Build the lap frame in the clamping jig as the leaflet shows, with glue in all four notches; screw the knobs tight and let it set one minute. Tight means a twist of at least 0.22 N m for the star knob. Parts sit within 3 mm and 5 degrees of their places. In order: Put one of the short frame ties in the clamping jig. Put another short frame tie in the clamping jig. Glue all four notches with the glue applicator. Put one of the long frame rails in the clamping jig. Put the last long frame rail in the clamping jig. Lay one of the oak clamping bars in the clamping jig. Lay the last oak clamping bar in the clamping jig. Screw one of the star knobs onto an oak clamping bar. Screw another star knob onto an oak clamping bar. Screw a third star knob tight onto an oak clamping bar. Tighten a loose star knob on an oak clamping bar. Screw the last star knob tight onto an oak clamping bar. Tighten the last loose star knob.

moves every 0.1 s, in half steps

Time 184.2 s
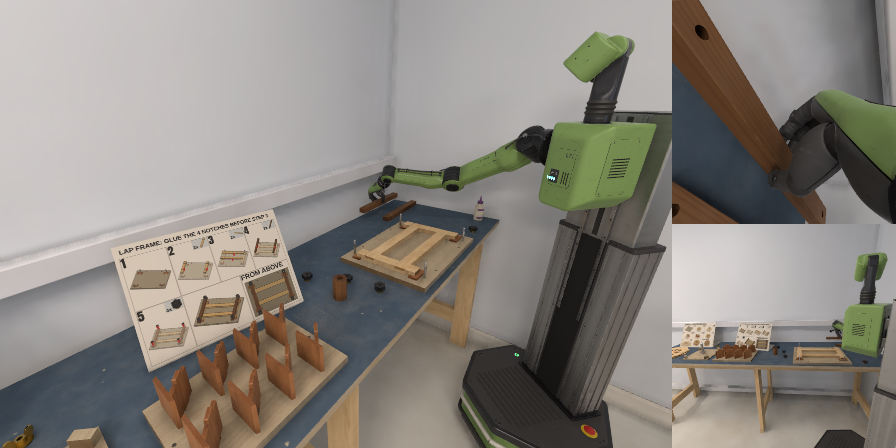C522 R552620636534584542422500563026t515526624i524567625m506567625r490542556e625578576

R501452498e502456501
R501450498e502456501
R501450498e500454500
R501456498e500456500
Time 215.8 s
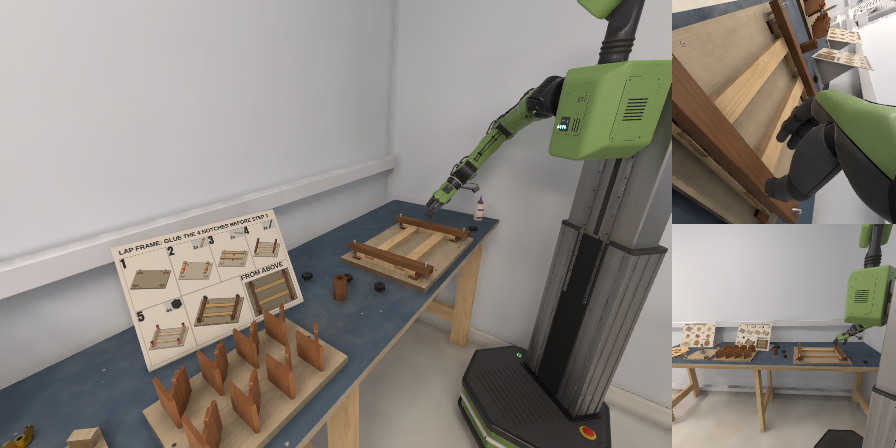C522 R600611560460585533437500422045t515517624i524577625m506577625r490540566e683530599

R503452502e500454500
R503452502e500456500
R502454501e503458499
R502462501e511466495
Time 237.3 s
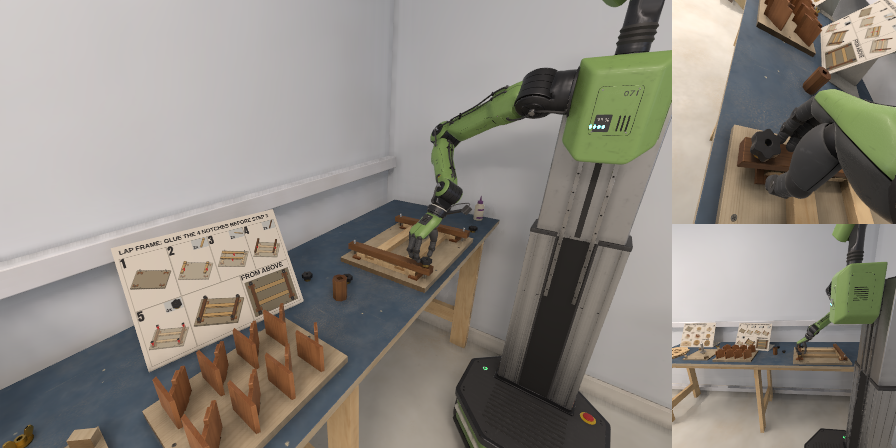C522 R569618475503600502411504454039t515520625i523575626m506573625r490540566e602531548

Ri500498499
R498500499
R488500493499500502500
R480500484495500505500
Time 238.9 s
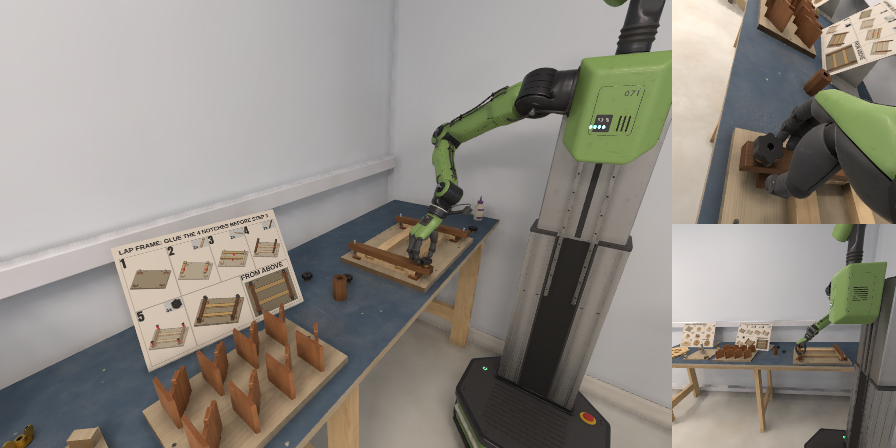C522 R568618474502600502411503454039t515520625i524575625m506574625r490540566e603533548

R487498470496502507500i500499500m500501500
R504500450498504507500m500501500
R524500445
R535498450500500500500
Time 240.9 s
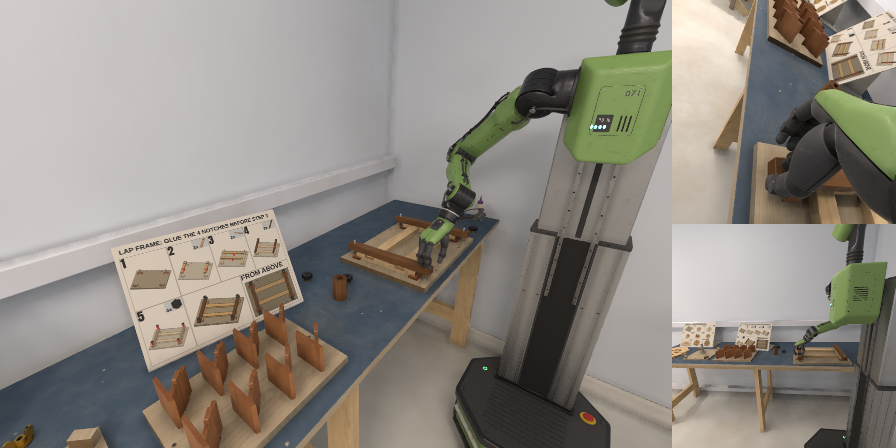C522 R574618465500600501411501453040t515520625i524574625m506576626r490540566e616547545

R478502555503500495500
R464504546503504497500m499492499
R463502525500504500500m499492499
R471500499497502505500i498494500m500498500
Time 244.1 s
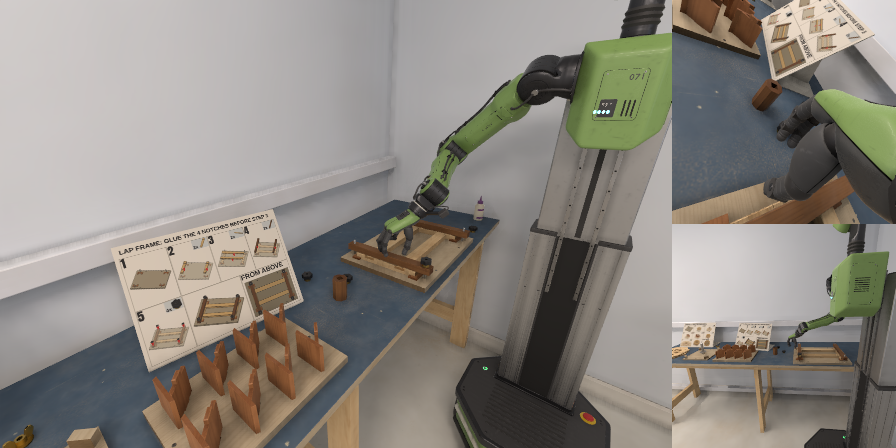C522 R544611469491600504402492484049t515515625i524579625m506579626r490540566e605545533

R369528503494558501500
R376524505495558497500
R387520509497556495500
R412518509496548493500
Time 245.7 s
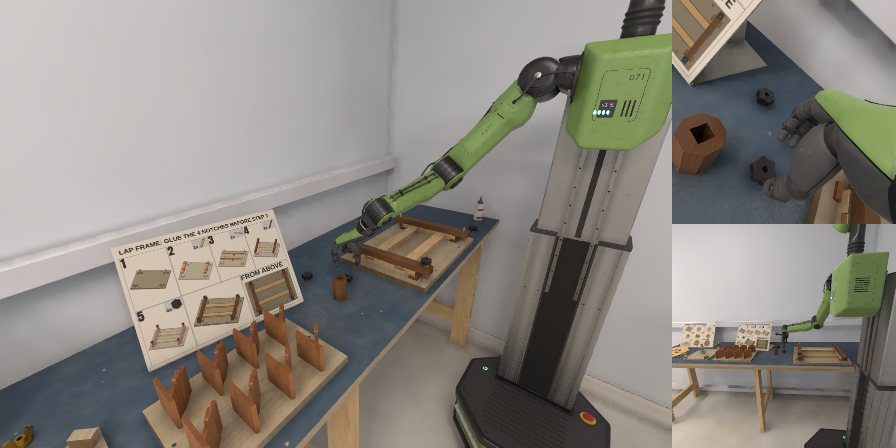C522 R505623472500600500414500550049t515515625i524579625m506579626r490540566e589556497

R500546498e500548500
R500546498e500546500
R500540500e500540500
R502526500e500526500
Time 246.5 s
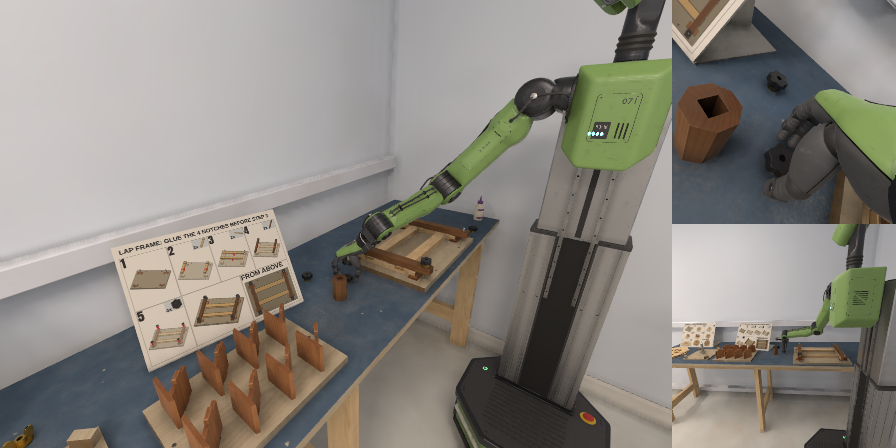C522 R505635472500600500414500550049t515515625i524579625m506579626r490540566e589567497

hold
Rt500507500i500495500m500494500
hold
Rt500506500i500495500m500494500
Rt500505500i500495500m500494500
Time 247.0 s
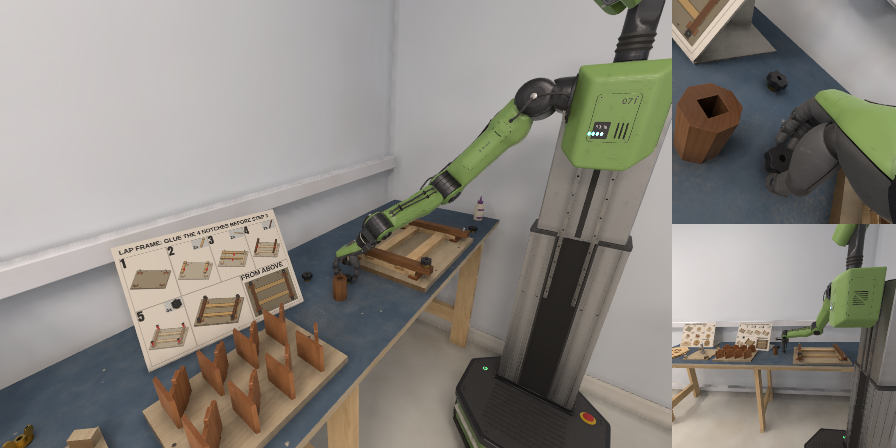C522 R505635472500600500414500550036t515522625i524573625m506572626r490540566e589567497

Rt500505500i500495500m500494500
Rt500505500i500495500m500494500
Rt500502499i500499500m500498499
Rt500508498i499497499m500496498r500500499
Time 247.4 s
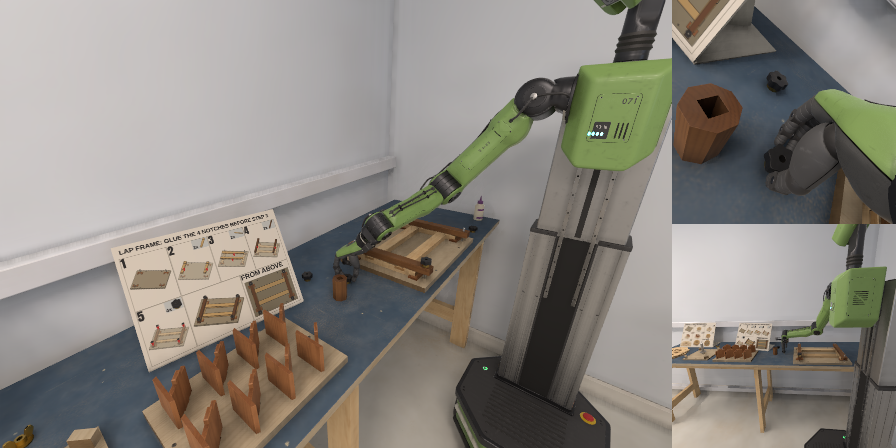C522 R505635472500600500414500550032t515522625i524570626m506569626r490540566e589567497

Rt501516496i499495498m500494497r500500497
Rt501520495i499492498m500491497
Rr500500497
Rt501518495r500500497
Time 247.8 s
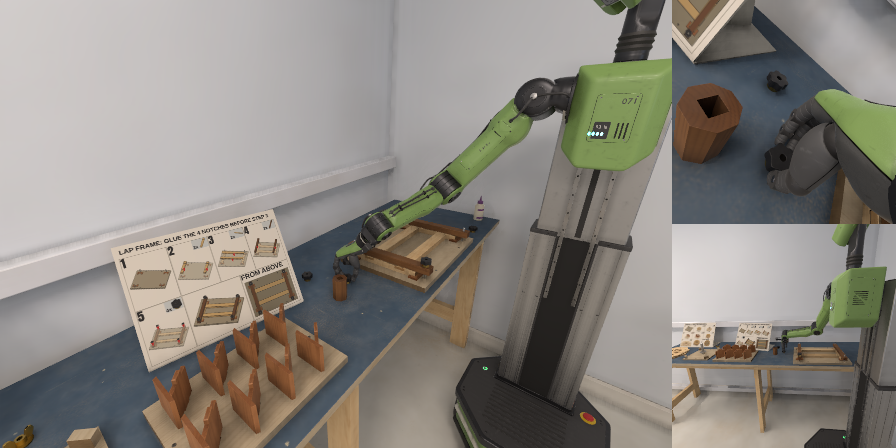C522 R505635472500600500414500550030t515525624i524569625m506569625r490540562e589567497

hold
Rr500500497
hold
R500496500r500501497
R500482500e500482500
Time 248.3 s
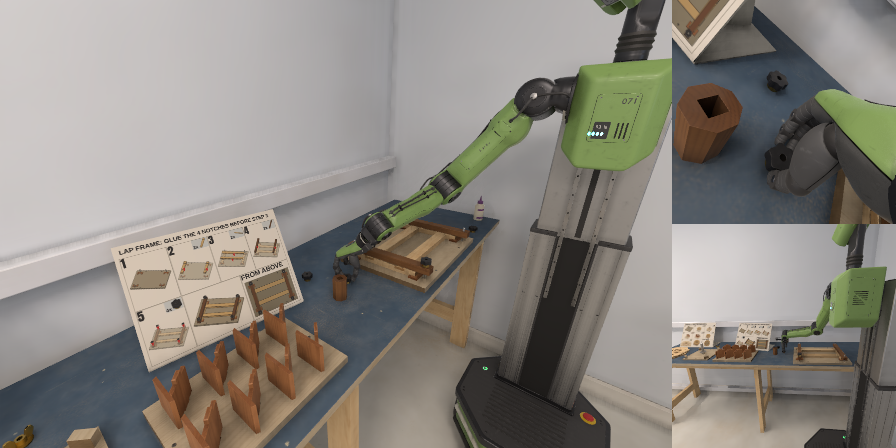C522 R505634472500600500414500550030t515525624i524570625m506570626r490541558e589567497

R500466500e500466500
R500454500r500501499e500456500
R502456500e500456500
R500464500e500460498
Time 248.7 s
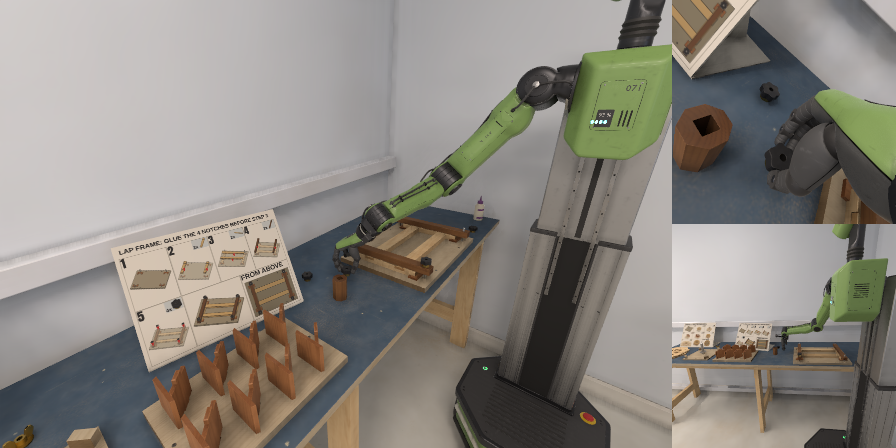C522 R505627472500600500414500550030t515525624i524570625m506570626r490542557e589559497

R500482500r500501499e499476496
hold
hold
hold
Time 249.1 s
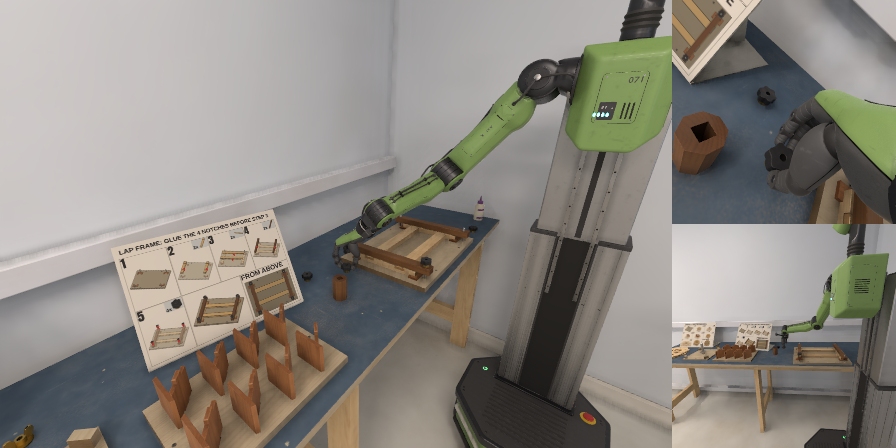C522 R505624472500600500414500550030t515525624i524570625m506570626r490543556e589556497

hold
R514484499500504500500
R528466497502508501500
R547446497502514501500
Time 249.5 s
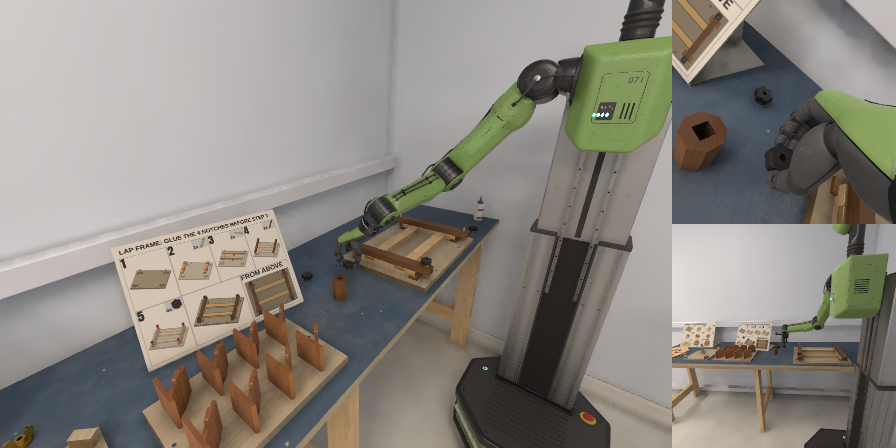C522 R507622471500600500415500552030t515525624i524570625m506570626r490543556e590557500

R559434496503518503500
R563430497503518503500
R559436498503514503500
R536462497502508501500
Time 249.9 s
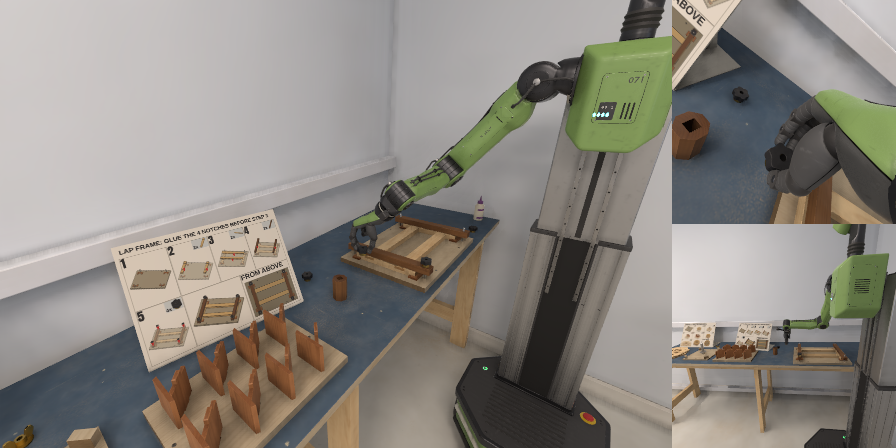C522 R520607471496600503422495562030t515525624i524570625m506570626r490543556e593556508

R514488497
R501500498
hold
hold
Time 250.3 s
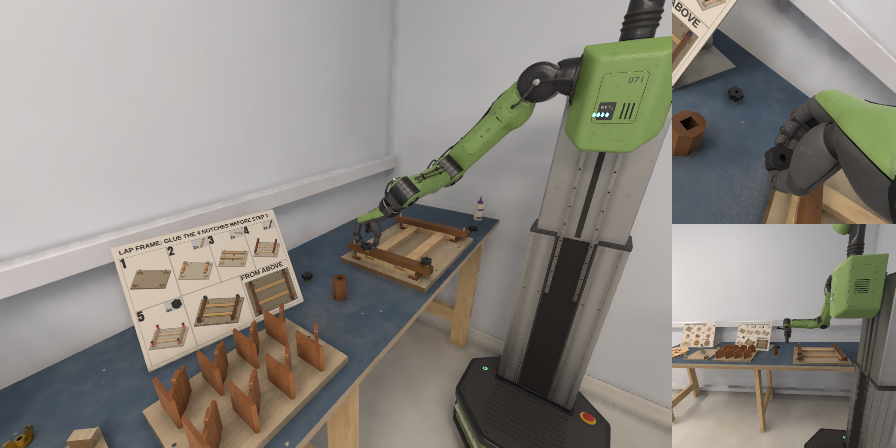C522 R522605471497600504423495563030t515525624i524570625m506570626r490543556e593556509

hold
B500500497
B500500487
B500500471
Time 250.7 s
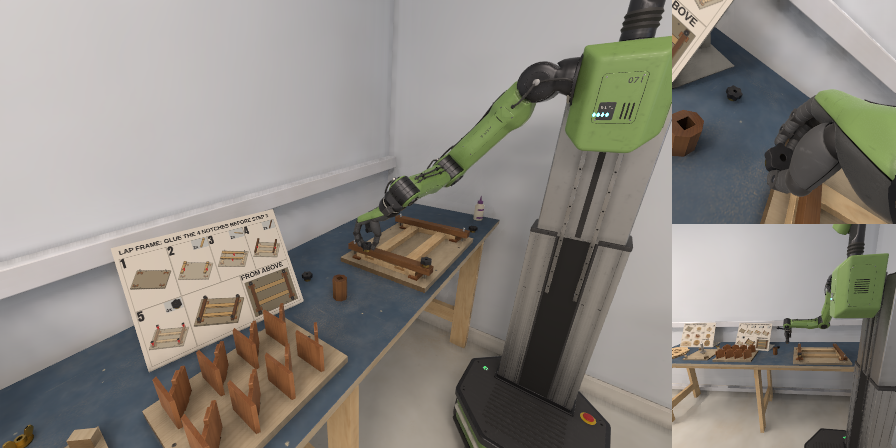C522 R522605473497600504424495564030t515525624i524570625m506570626r490543556e594556510

R500500502500502500500 B500500456
R501500504 B500500445
R501500504 B500500436
B500500429
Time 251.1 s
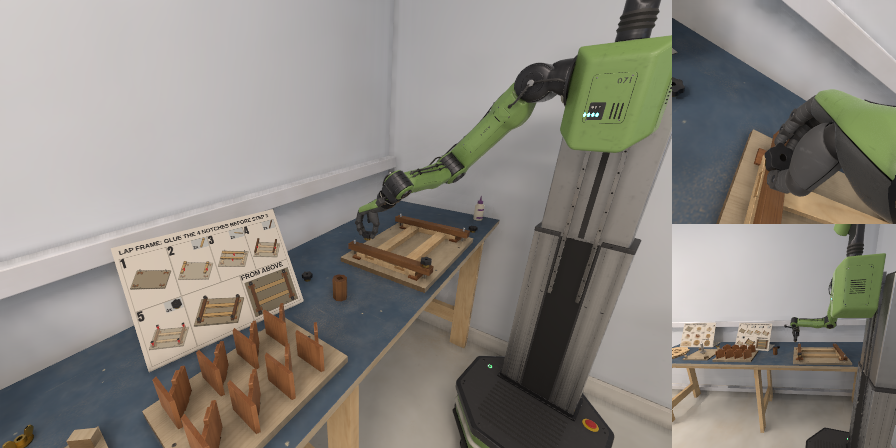C522 R525605498498600504435495576030t515525624i524570625m506570626r490543556e602556523

B500500425
B500500426
B500500429
B500500436
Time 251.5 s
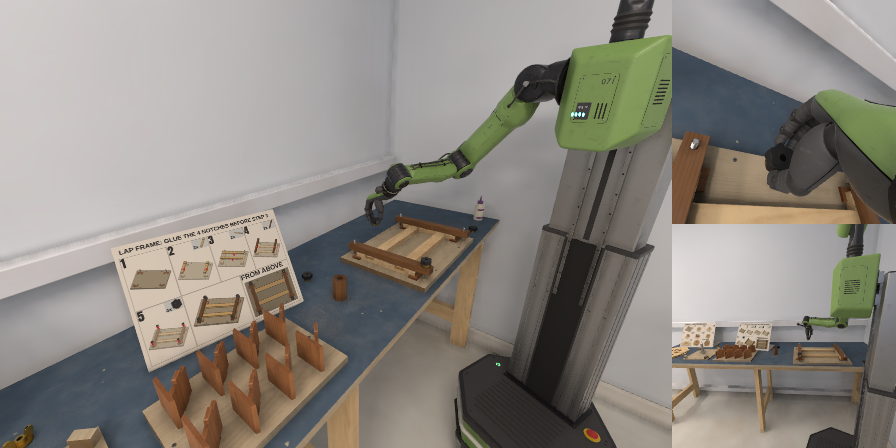C522 R534605527498600505450495587030t515525624i524570625m506570626r490543556e616556539

B500500445
B500500458
B500500472
R499498499 B500500487
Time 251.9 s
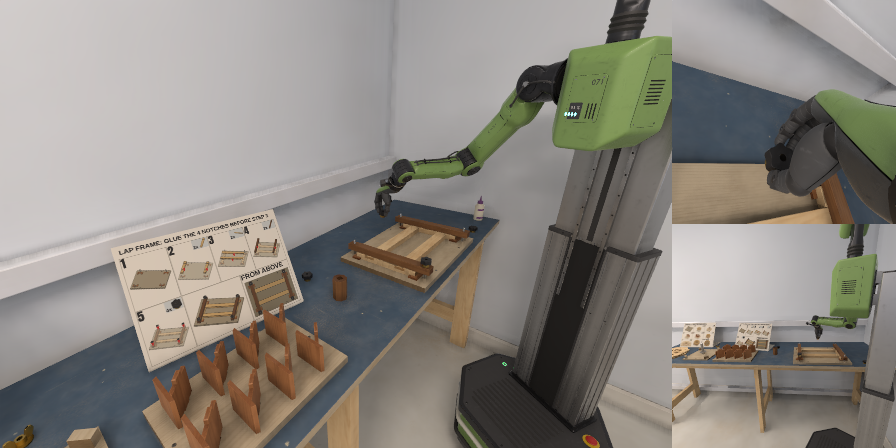C522 R546605550499600505465495593030t515525624i524570625m506570626r490543556e626556547

R497498497 B505500497
B515500501
R497500497 B527500501
B539500501
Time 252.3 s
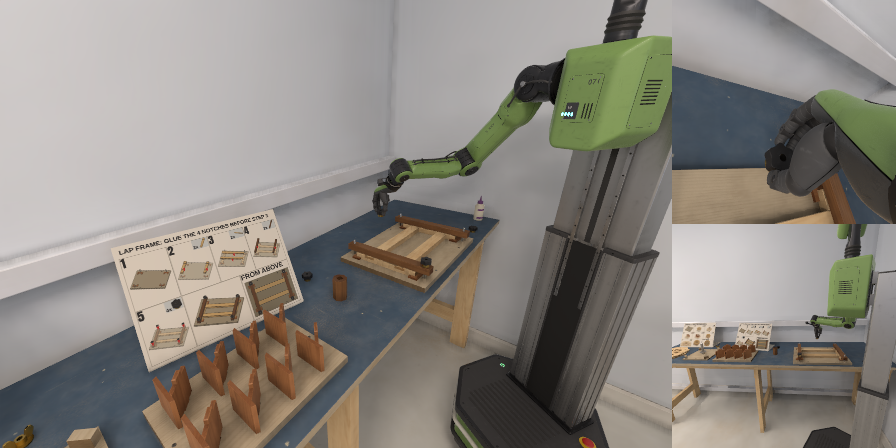C522 R541605549499600504465495594030t515525624i524570625m506570626r490543556e621556546

B550500500
Rt502517496i499491498m499490496 B558500500
B563500500
B565500500
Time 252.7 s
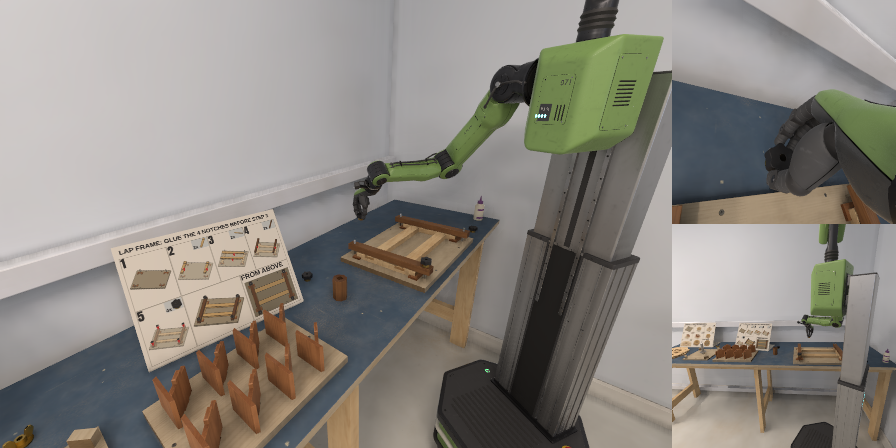C522 R519605540499600505465495594029t516525624i524569625m506569625r490543556e599556538

B566500500
B564500500
B559500500
B551500500
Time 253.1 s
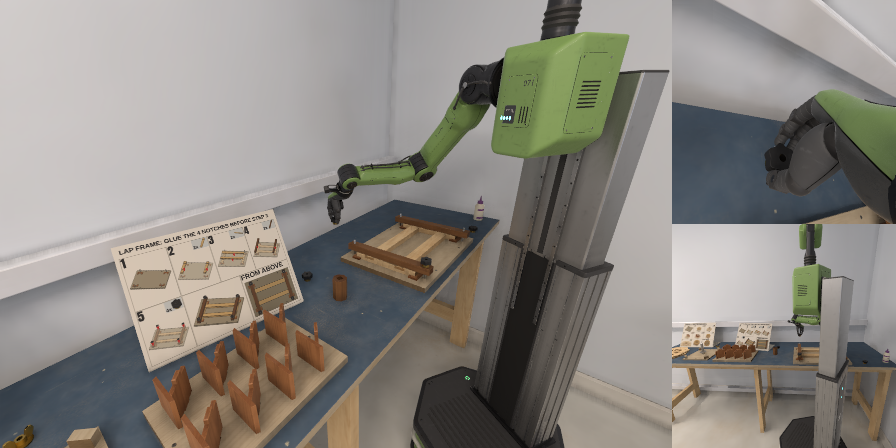C522 R496605532499600505465495594029t516524625i524569625m506569625r490543556e574556528

B542500500
B532500500
Rt500518495i499492498m500491497 B519500500
B507500499
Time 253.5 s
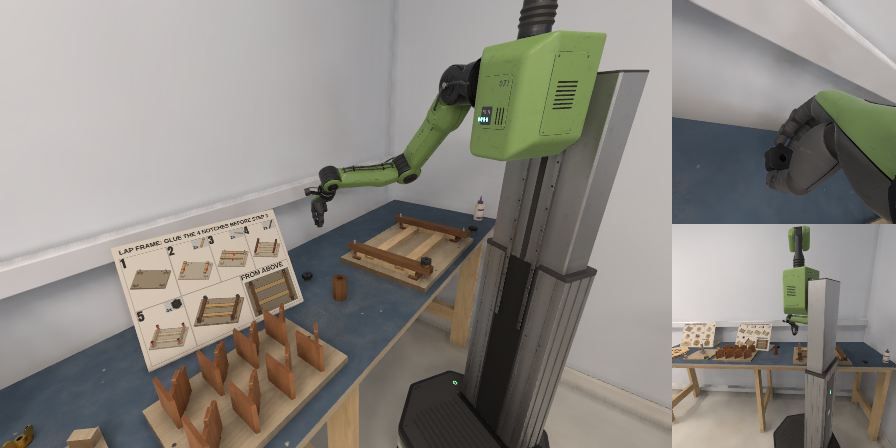C522 R479605526500600505465495594029t516524624i524569625m506569625r490543556e561556524

B500500492
B499500480
R504500502 B500500466
B500500454
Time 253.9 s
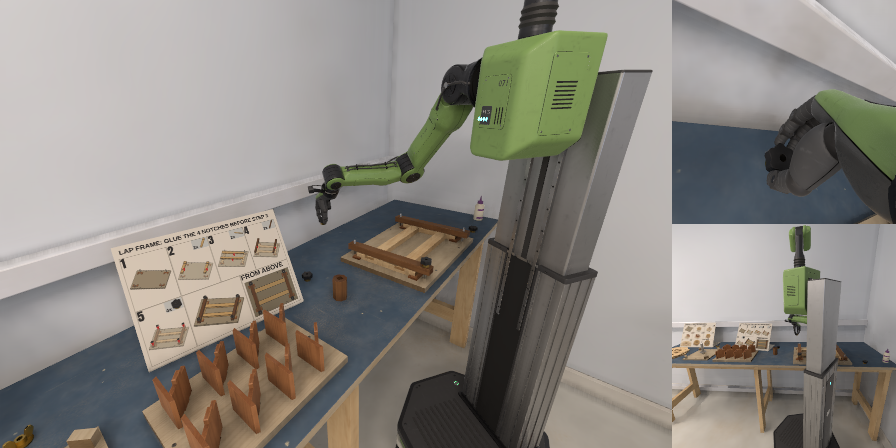C522 R485605534499600505470495595029t515525624i524569625m506569625r490543556e565556526

B500500444
R501500501 B500500435
B500500428
B500500424
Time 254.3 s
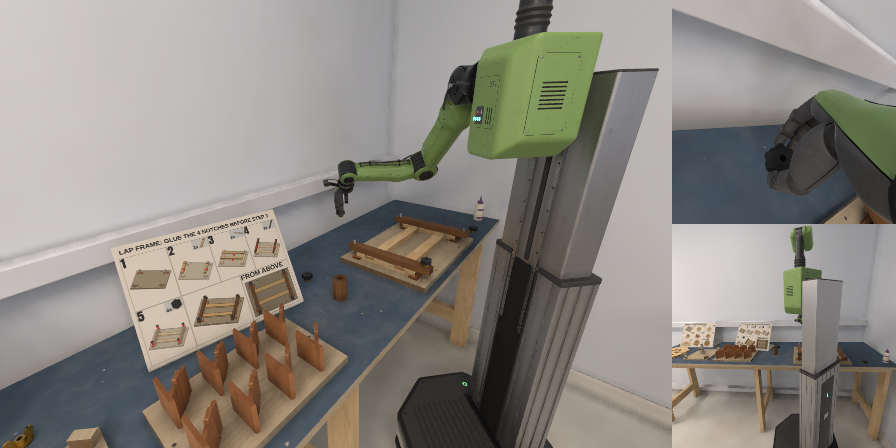C522 R501605553500600505485495599029t515525624i524569625m506569625r490543556e582556535

B500500422
B500500422
R500498500 B500500423
B500500427
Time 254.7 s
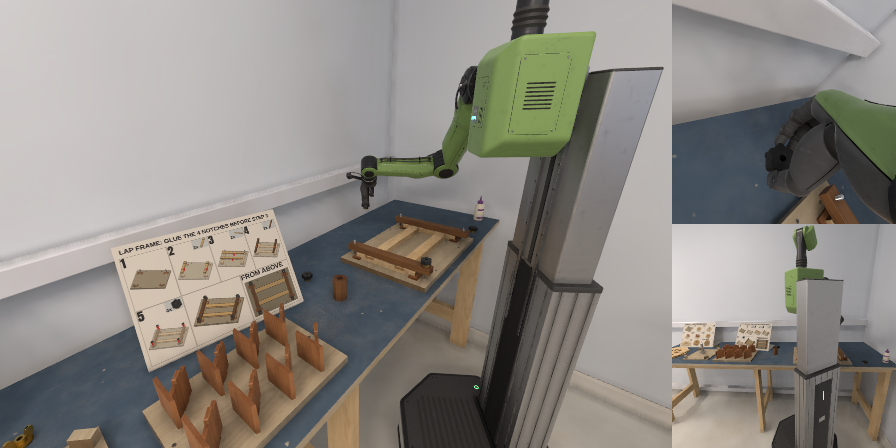C522 R533605579501600505511495599029t515525624i524569625m506569625r490543556e604556540

B500500434
B500500442
B500500452
R498498498 B500500463
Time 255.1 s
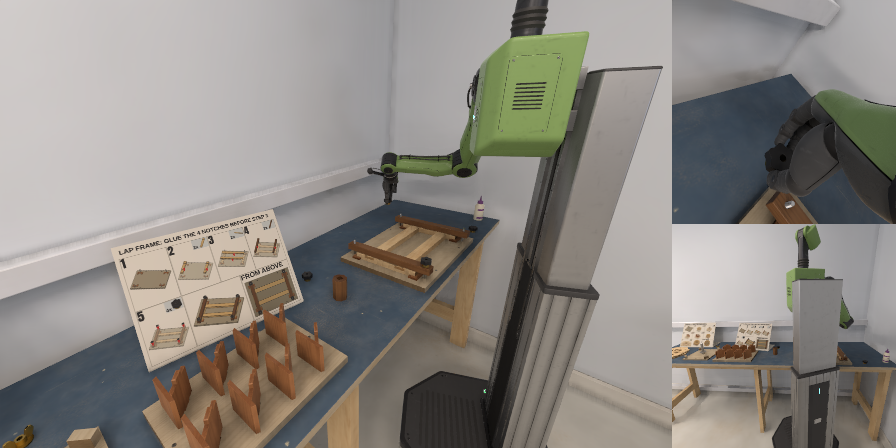C522 R559605592502600504528495596029t515525624i524569625m506569625r490543556e622556541

B500500476
R498500500 B500500489
R496500499
hold
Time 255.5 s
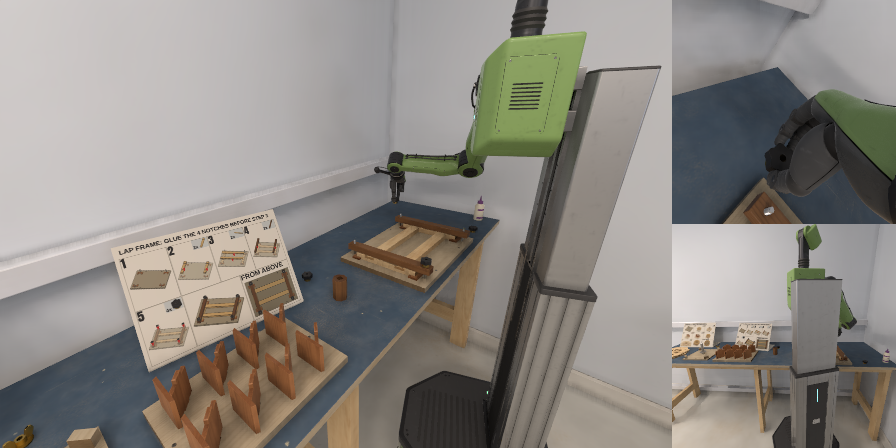C522 R565605594502600504533496594029t515525624i524569625m506569625r490543556e626556541

hold
hold
hold
R513492479500508500500
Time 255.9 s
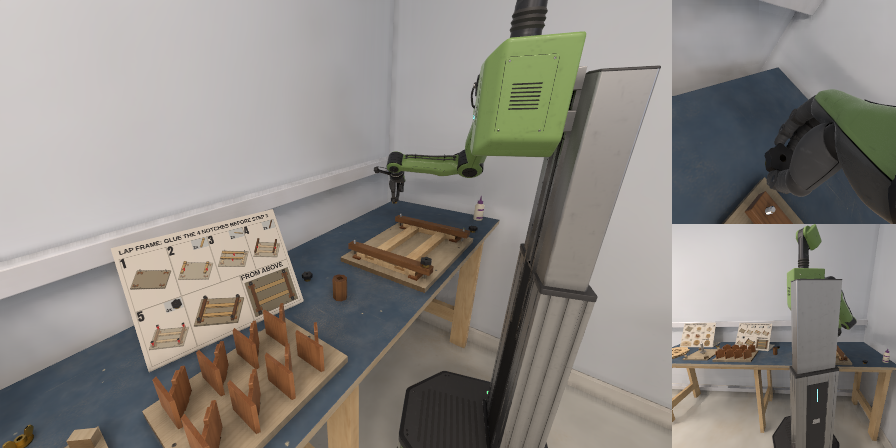C522 R565605594502600504533496594029t515525624i524569625m506569625r490543556e626556541

R525488459500516500500
R530504451498518502500
R527526459496518501500
R517540474494514503500
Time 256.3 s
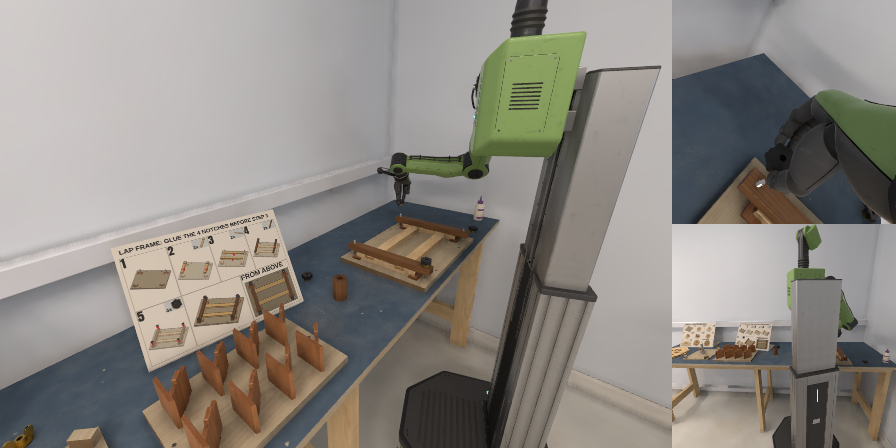C522 R571606586502600503544497590029t515525624i524569625m506569625r490543556e630557538

R507542489
R501526496496502501500
hold
Rm500492498
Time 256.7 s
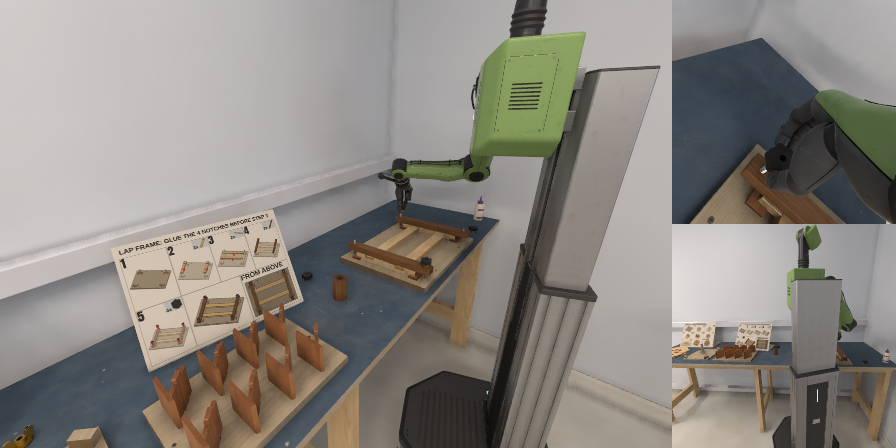C522 R571612584501600500547500588029t515525624i524569625m506569625r490543556e630559536

hold
R500500500
R498504500500494500500
R498508500500488500500
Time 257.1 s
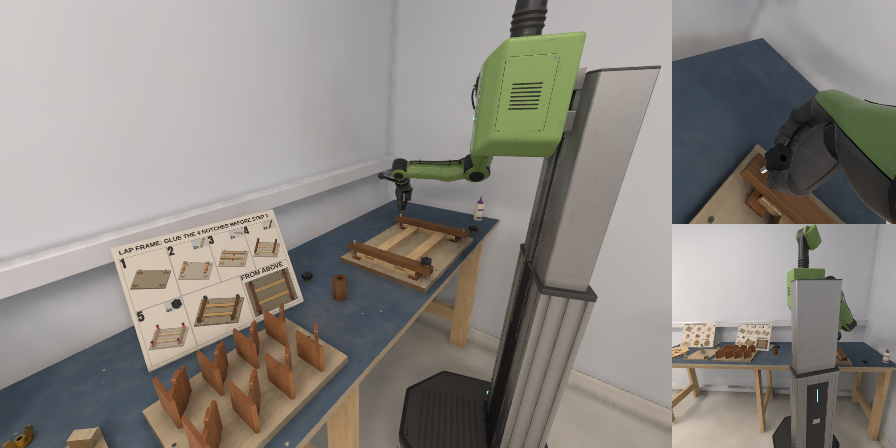C522 R571612584501600500545500589030t515525624i524569625m506570626r490543556e630559536

R498508500500486500500
R498508498500486500500
R498508498500488500500
R500506500500490500500
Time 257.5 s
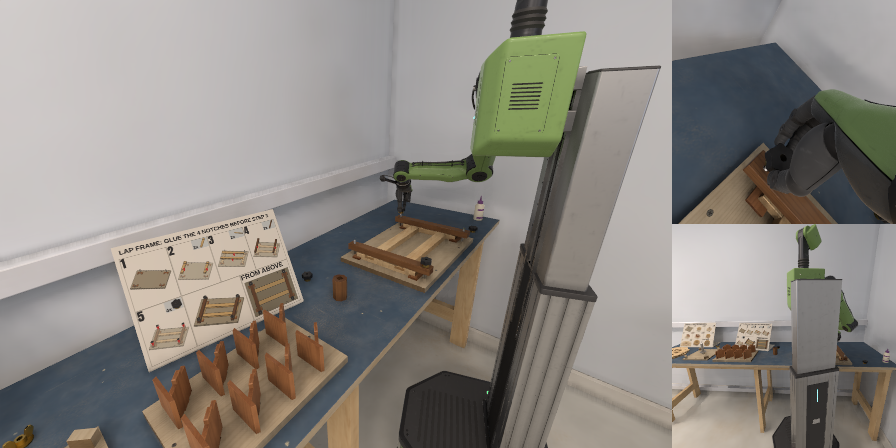C522 R571614584501600500536500593030t515525624i524569625m506570626r490543556e632559535

R500504500500494500500
R500504500500496500500
R498506498500494500500
R500506498500492500500
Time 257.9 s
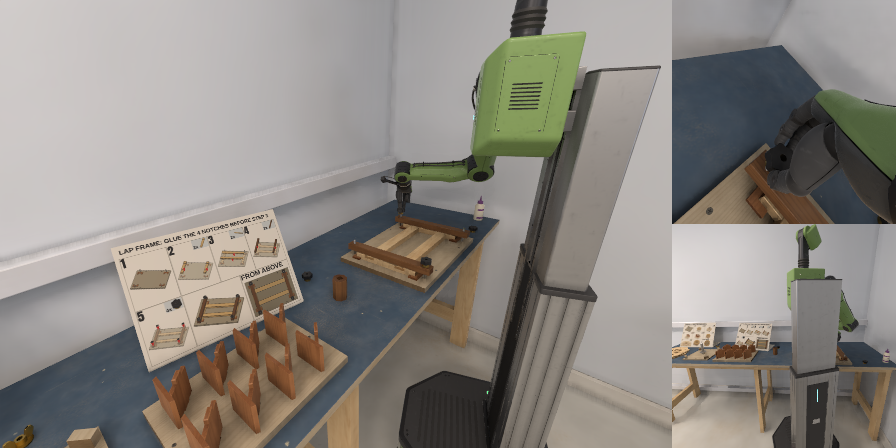C522 R571615584501600499532500595030t515525624i524569625m506570626r490543556e633558535

hold
R500502500500498500500
hold
hold
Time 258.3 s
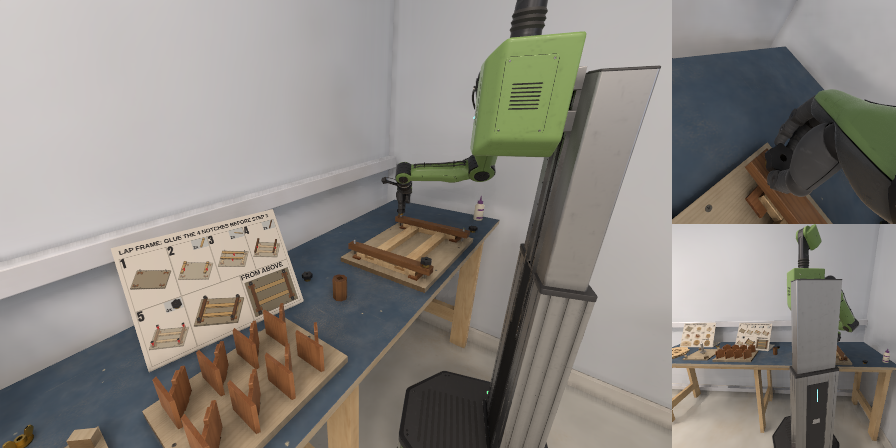C522 R571616584501600499530500596030t515525624i524569625m506570626r490543556e633558535

R498502500500496500500
R498506500500492500500
R500508498500490500500
R500506498500492500500
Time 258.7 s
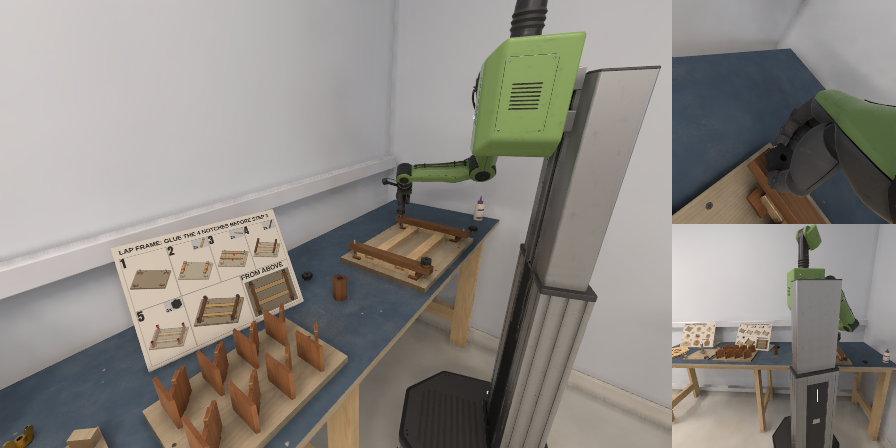C522 R571617584501600499525500597029t515525624i524569625m506570626r490543556e634558535

R500506500500494500500
R500504500500494500500
R500502498
hold
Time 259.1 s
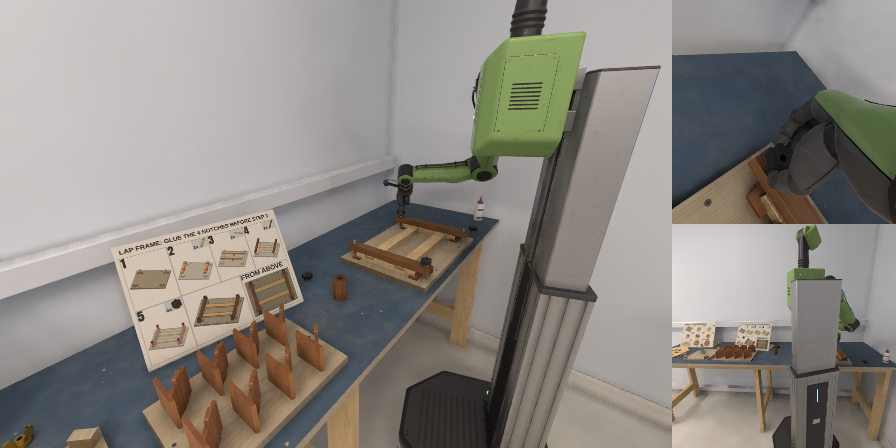C522 R571618584501600499521500598030t515525624i524569625m506570626r490543556e635558535

hold
R500500500t501509498i499495499m500495498
R502500500502500502500t500501500i500499500m500499500
Rt500499500i500502500m500502500
R496498498t500498500i500503500m500503500
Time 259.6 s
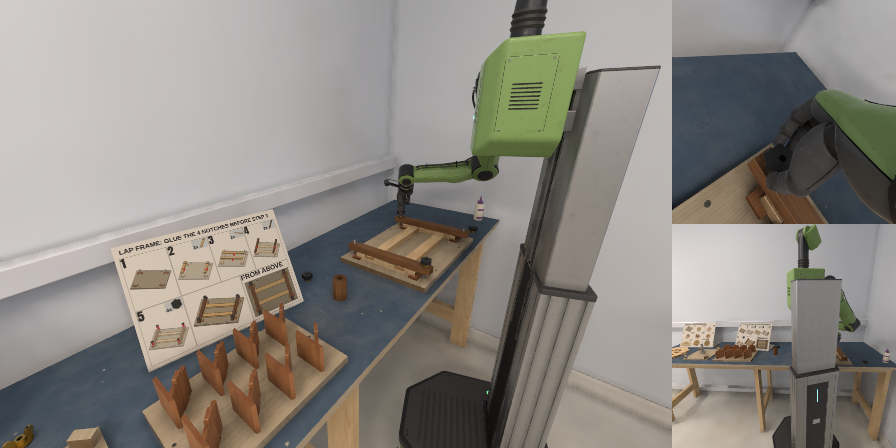C522 R571618584500600500521500598033t515522625i524571625m506571626r490543556e636558535

R476498497496498501500t500497500i500504500m500504500
R461500493494496501500m500503500
R486500484496498501500i500501500m500502500
R525500475500502500500
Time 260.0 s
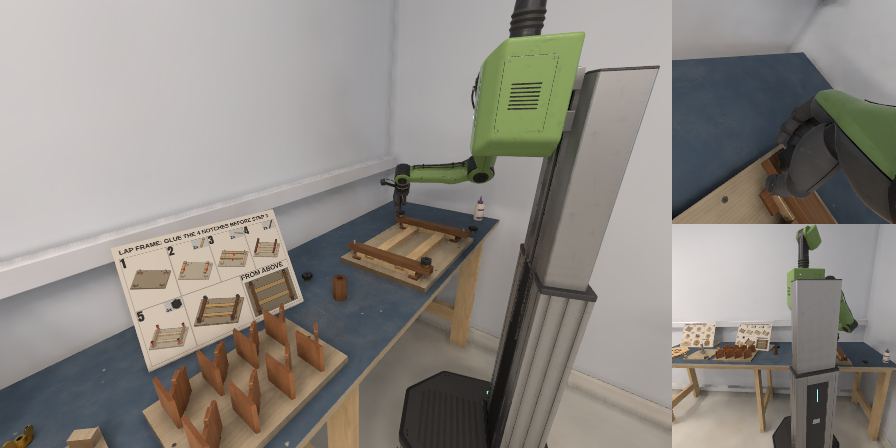C522 R567618582499600498520502598042t515520625i524574625m507581627r490543556e633560534

R555500481504502499500m500496499
R561500494506504497500m499491499
R547502510506504497500i498493499m499491498
R517500524i498492499m500498500
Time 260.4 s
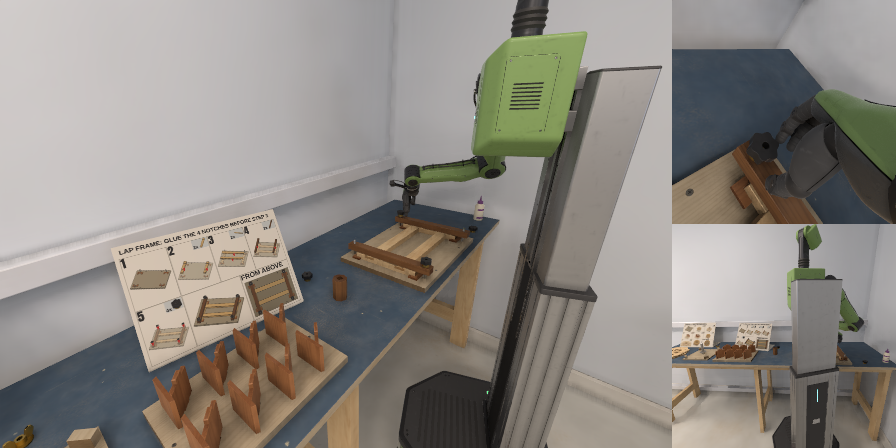C522 R578618583500600502522498598039t515520625i524574625m506573625r490543556e642556535

R482500532t500499500i500498500m500501500r500499503
R458500531i500501500r500498506
R447500517496498501500r500497507
R443498503494498503500t505504500r500499505
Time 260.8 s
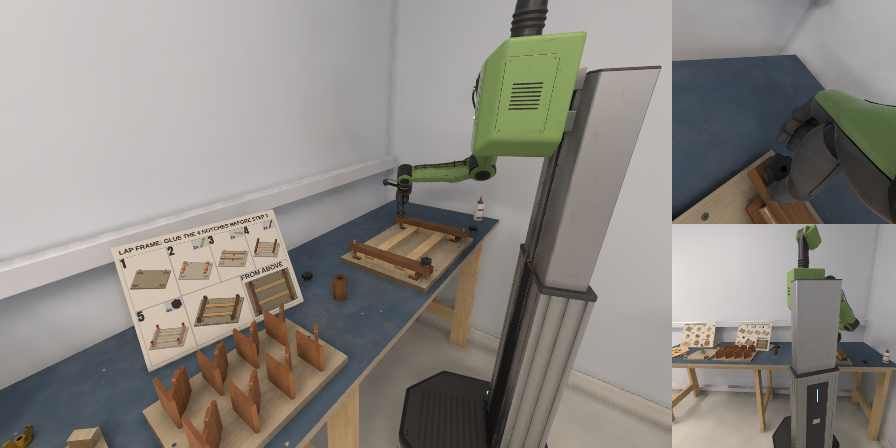C522 R569618587500600500521500598045t512514625i524574625m506575625r490540562e634558536

R459498487494498503500t506508500
R485500472496498501500t502504500r500500501
R518500466t500501500r500500502
R542500469502500500500
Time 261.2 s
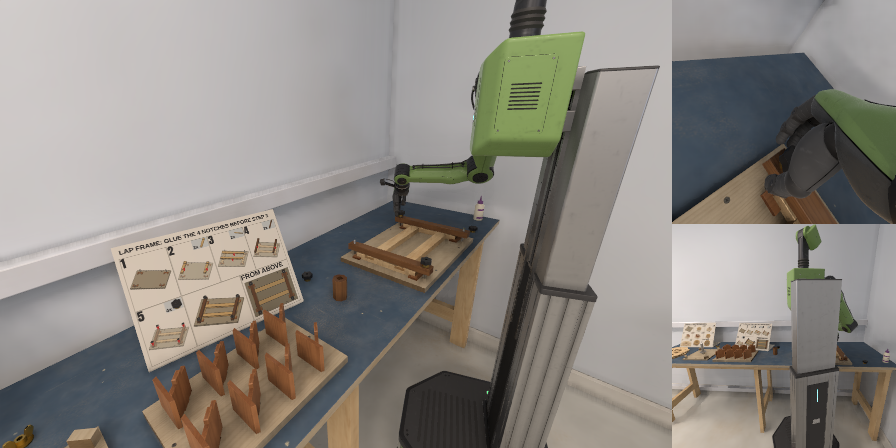C522 R567618582499600498519502598042t516520625i524574625m507580626r490540565e632560534

R557500481504502499500m500497499
R559502493506504497500m499491498
R543502510506504497500m500492498
R517500524504504497500i498493500m500498500
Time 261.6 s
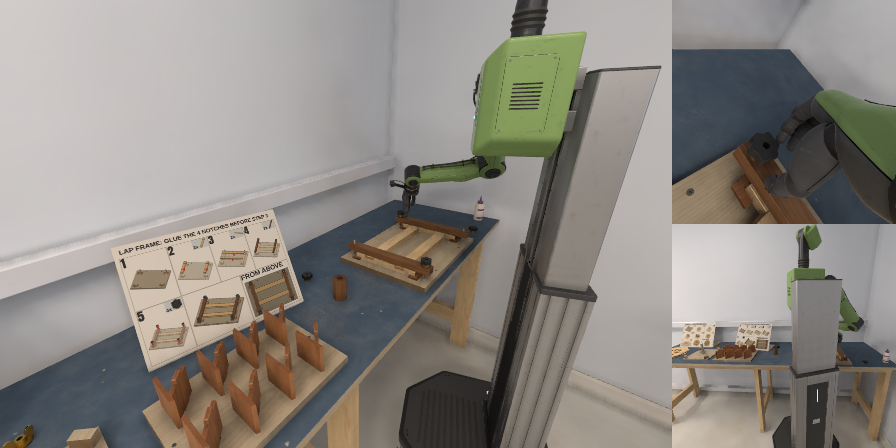C522 R577618583500600502521498598039t516520625i524574625m506573625r490541565e642556535

R484500532502502498500t499500500i500499501m500501501
R458500531498500500500
R445500517496498501500i500501500
R443498503494496503500t505504500
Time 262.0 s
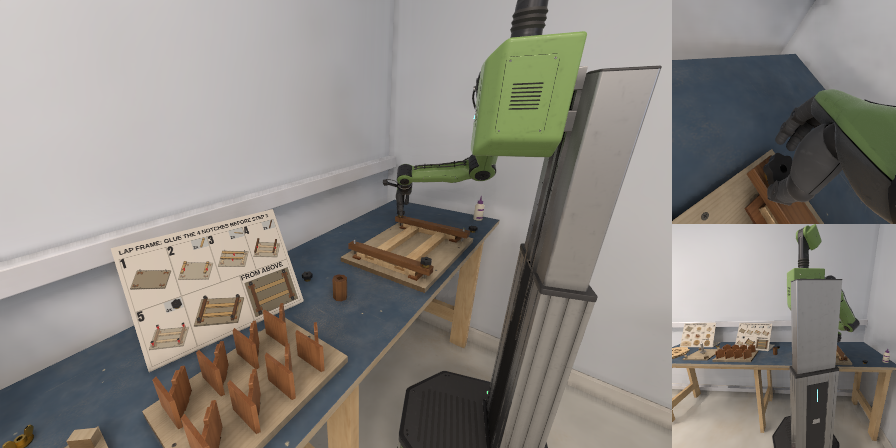C522 R571618587501600501521499598046t510513625i524574626m506574626r490541565e634558536

R459498487494496503500t507508500
R485500474
R518500466t500501500
R543500467502502500500t499499500
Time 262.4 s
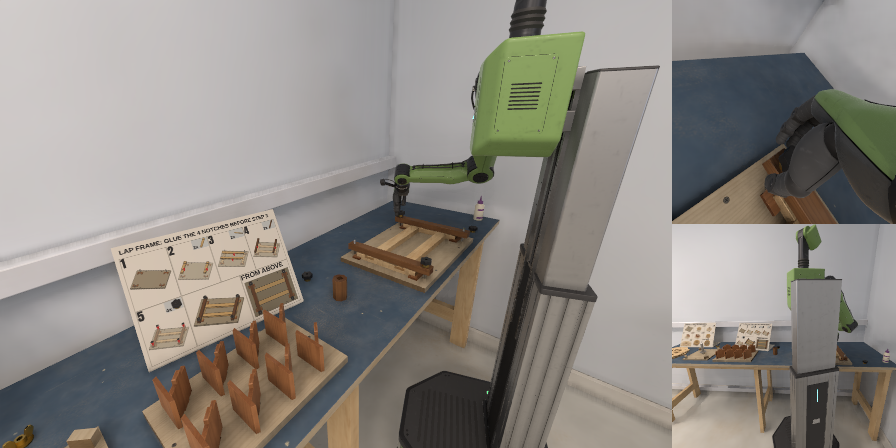C522 R567618582499600498519502598042t516520625i523574625m507581627r490541565e632560534

R557500481504504499500
R559502493506504497500m499491498
R541502509506504497500i499493499m499492498
R515500524i499493499m500498499
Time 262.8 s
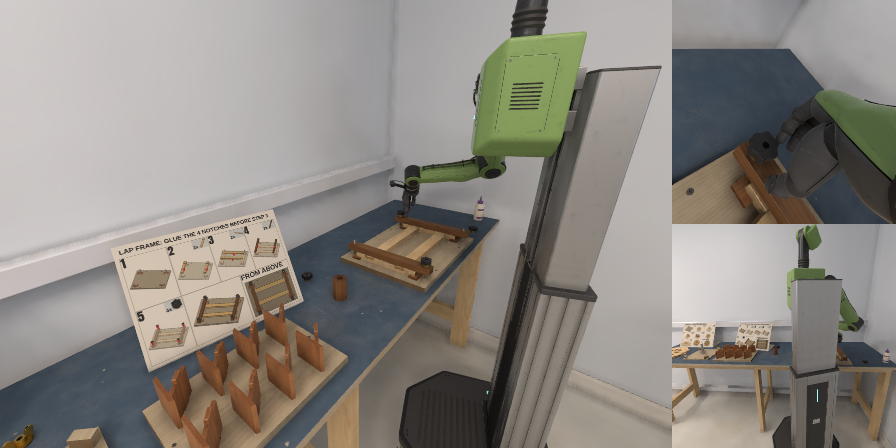C522 R577618582500600502522498598039t515519625i524574625m506573625r490541565e642556535

R482500534i500499500m500501500
R458500531498500500500
R445500517496498501500
R443498503494496503500
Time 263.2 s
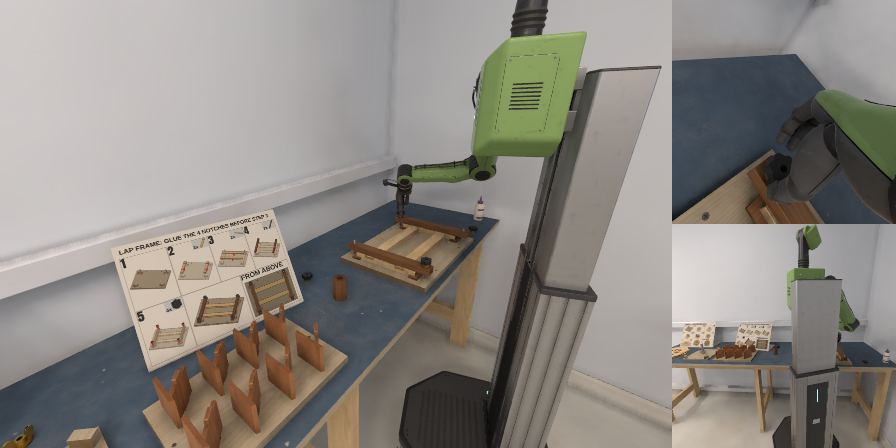C522 R571618587500600501521499598046t511513625i524574625m506574625r490541565e634558536

R459498487494496503500t506508499
R485500472t502504499
R518500466t500501500
R542500469502502500500
